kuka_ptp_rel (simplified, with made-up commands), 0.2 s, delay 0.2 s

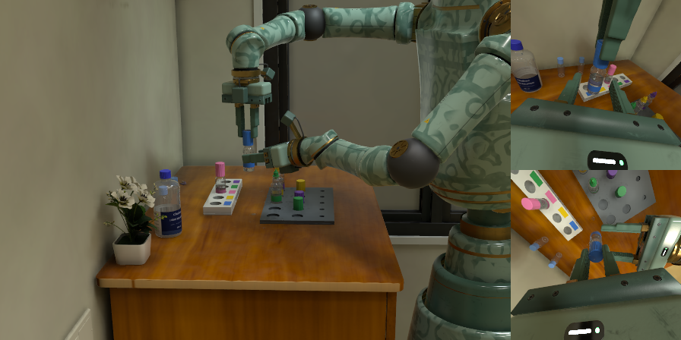R joints 101 27 -100 82 -117 99 -34, 551 -146 219, -1 -1 -100, -85 52 0, 24. L joints 51 13 -79 90 -16 -34 -99, 534 -129 162, 70 -69 -20, -70 -71 0, 52. Torso joints 312. Base. Camera 666 1384 520, -8 -96 -25, -100 9 -2

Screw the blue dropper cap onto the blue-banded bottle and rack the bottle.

R: GRIP(13.8)
L: PTP_REL {A1 0.21, A2 -0.99, A3 0.10, A4 -1.59, A5 -0.45, A6 0.67, A7 0.12}
